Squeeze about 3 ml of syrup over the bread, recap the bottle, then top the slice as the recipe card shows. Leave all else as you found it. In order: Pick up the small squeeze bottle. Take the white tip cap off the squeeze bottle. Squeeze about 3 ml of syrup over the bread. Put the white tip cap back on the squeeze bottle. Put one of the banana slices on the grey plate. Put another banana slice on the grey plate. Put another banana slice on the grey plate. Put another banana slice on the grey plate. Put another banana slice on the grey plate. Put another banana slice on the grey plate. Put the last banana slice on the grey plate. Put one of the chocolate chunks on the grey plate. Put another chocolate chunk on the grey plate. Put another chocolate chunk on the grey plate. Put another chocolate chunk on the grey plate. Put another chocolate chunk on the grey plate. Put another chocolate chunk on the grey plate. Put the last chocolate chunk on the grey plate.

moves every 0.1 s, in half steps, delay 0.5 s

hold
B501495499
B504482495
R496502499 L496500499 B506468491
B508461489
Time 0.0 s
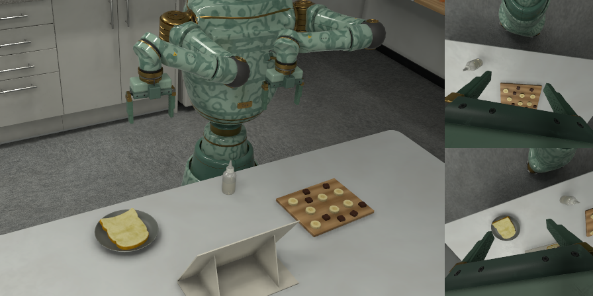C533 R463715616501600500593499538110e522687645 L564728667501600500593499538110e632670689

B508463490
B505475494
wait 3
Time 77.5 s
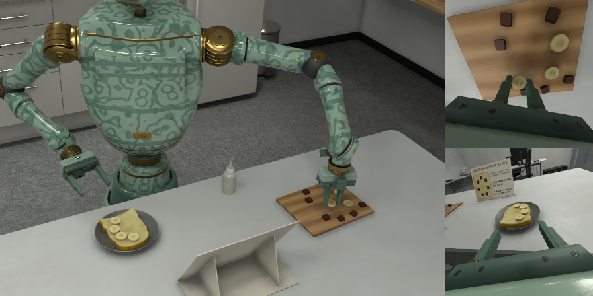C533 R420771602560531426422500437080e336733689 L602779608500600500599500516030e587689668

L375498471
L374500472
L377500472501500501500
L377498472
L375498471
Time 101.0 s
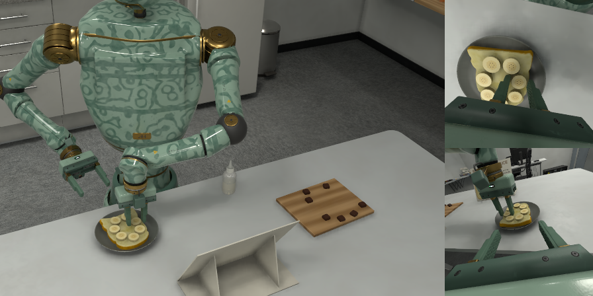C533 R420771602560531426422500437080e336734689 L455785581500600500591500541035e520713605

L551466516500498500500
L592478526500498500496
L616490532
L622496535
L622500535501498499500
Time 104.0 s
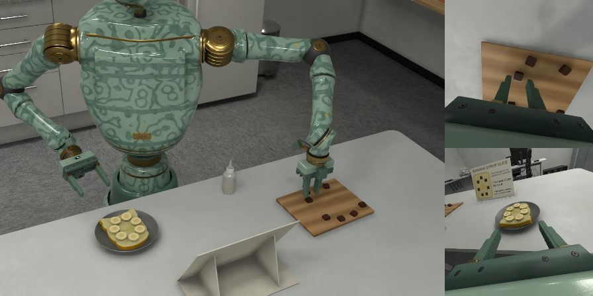C533 R420771602560531426422500437080e336734689 L590781621500600500589500546031e588683678

hold
hold
hold
hold
hold
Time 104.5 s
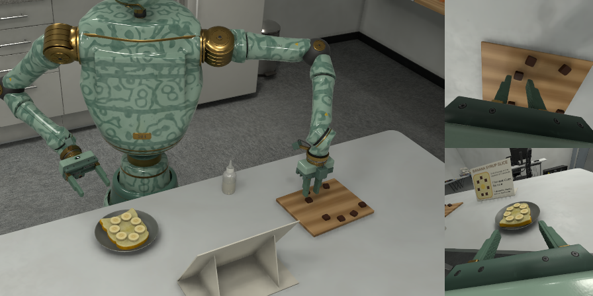C533 R420771602560531426422500437080e336734689 L590781621500600500589500546031e588683678

hold
hold
hold
L500502500
L500512500500506500500
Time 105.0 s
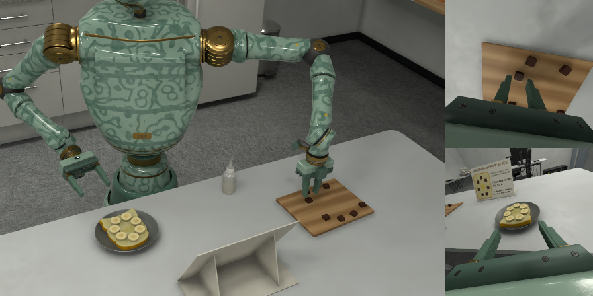C533 R420771602560531426422500437080e336734689 L590781621500600500589500546031e588683678

L501524501500512500500
L501526501500510500500
L501524501
L501516501
L500510500500502500488
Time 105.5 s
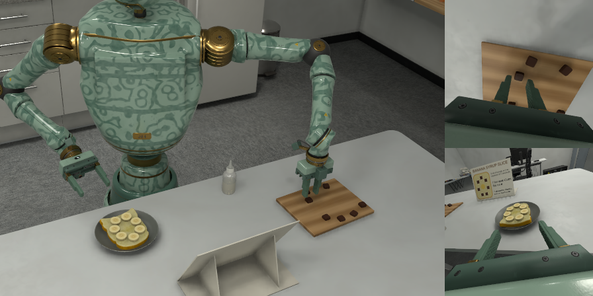C533 R420771602560531426422500437080e336734689 L590781621500600500589500545031e588683678

hold
hold
hold
L499498501
L499480501
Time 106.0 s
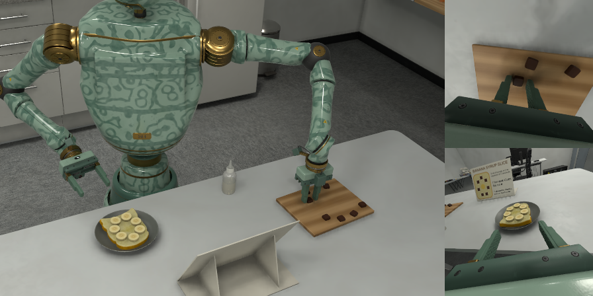C533 R420771602560531426422500437080e336734689 L590787621500600500592500540030e588686675

L494458497500498500500
L464442485
L430442474500496500500
L403464465500496500500
L386486456
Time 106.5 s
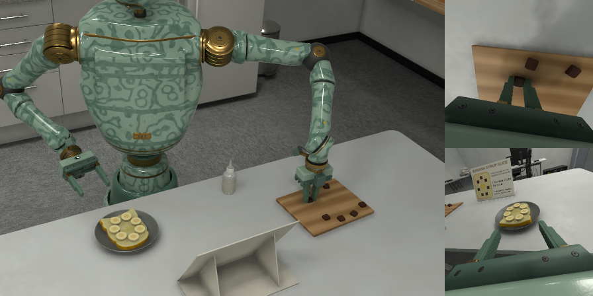C533 R420771602560531426422500437080e336734689 L590786621500600501592500540021e588685676

L381498454500498500500
L379500455501496501500e492530425
L378500456500496503500e485532418
L379498455499496501500e476538413
L379500458e468538407
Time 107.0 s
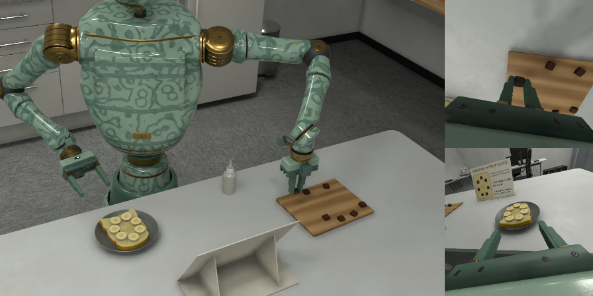C533 R420771602560531426422500437080e336734689 L570775613501600500591499542021e588685673

L381498454500496500500
L379498455
L381498456501496501500
L381498456
L381500456499498501500
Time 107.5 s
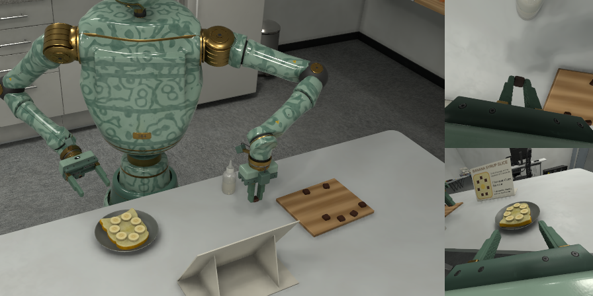C533 R420771602560531426422500437080e336733689 L541775602500600500589500545021e584693656

L379500455499498501500
L381498456499496501500
L382498455
L379498455500496500500
L381500456
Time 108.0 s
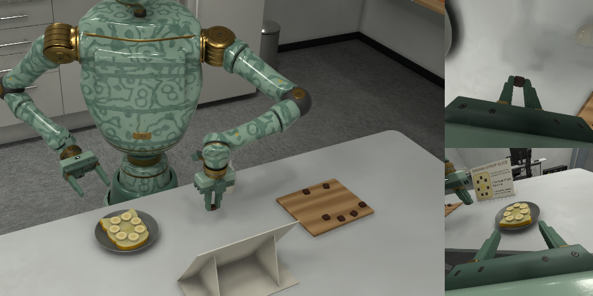C533 R420771602560531426422500437080e336733689 L508775589500600501588499547021e568702629

L382500455499498501500
L382500455499498501500
L389502456499498501500
L416506469499498501500
L449510481497498503500
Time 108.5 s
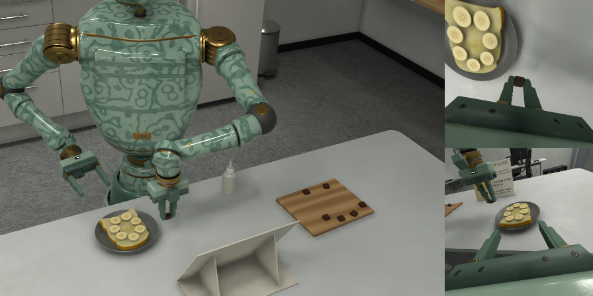C533 R420771602560531426422500437080e336734689 L475775576501600501587499550021e541706608

L479508490497498503500
hold
L501502499
hold
L501502499
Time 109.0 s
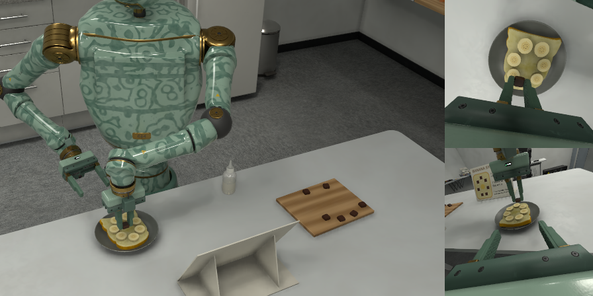C533 R420771602560531426422500437080e336734689 L447776566501600501586499552021e509707602

L503510497
L504520496
L503522497
L501520499
L500514500
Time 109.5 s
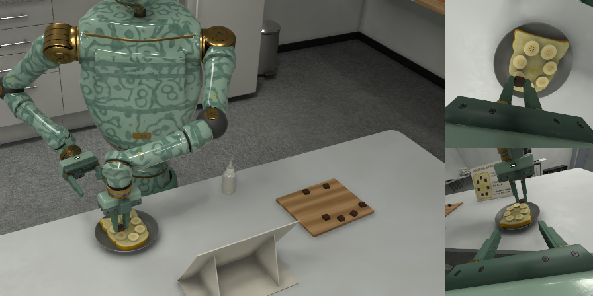C533 R420771602560531426422500437080e336733689 L446777565500600500585500552021e506708602

L500508500500500500505
hold
hold
hold
L501496501
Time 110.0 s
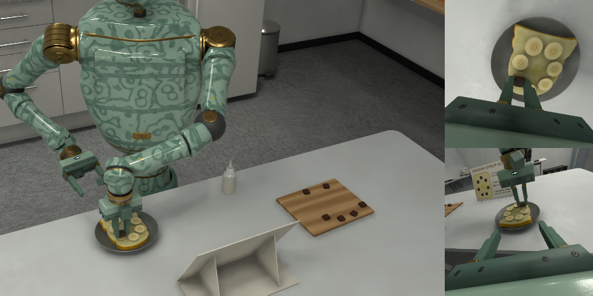C533 R420771602560531426422500437080e336733689 L446782565500600500585500552021e505710603

L504480501
L516466507500502500500
L551468525500504500500
L593480543500504500505
L614492552500504500500
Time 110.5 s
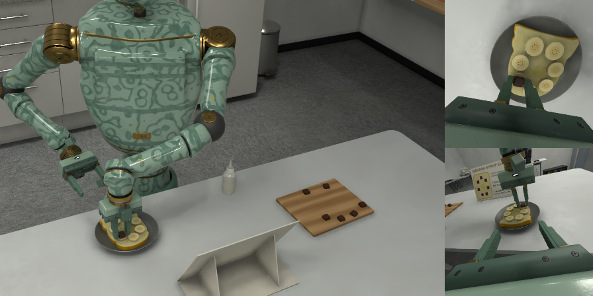C533 R420771602560531426422500437080e336733689 L446783564500600500585500552026e504711603

L618498554501506499500
L618500556501506499500
L618502556503506500500
L620502555503506500500
L618502556501506499500
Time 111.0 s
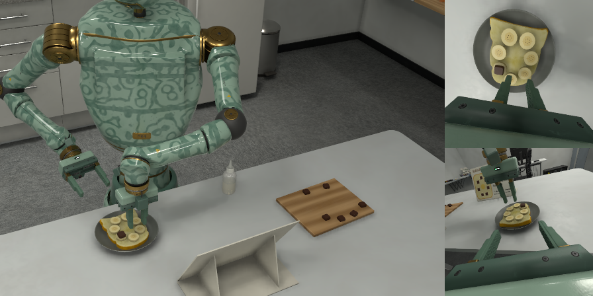C533 R420771602560531426423500437080e336733689 L460777571500600499587501550031e519708603

L618500556501506499500
L618500554501504499500
L618502554501504499500
L618502556501506499500
L620502555500506500500
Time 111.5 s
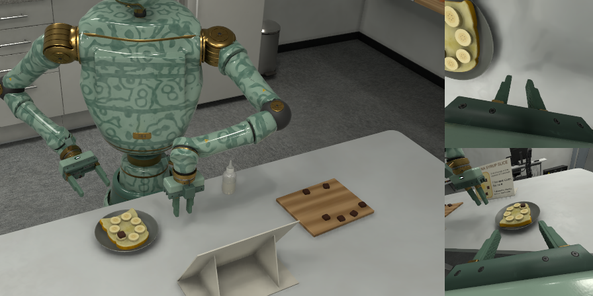C533 R420771602560531426423500437080e336733689 L492777586500600499589501545031e552706615

L617500552500506500500
L617500552501506499500
L617500555501504499500
L617500555501504499500
L615500554499506499500
